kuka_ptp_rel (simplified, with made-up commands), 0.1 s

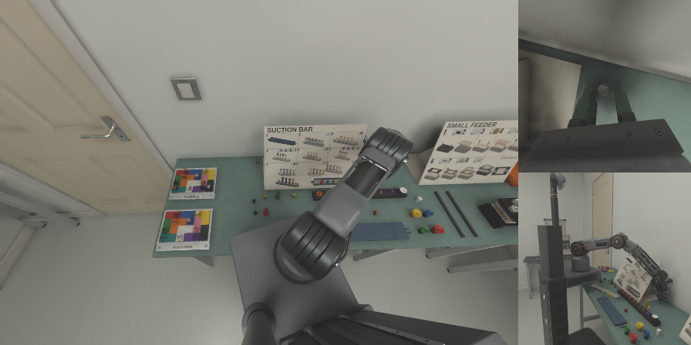R joints 61 71 63 33 43 -93, 412 -492 24, 39 6 -92, 15 -99 0, 30. Torso joints 571. Base. Camera 7 145 785, 52 -16 -84, -30 -95 0

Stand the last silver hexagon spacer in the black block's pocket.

GRIP(0.0)
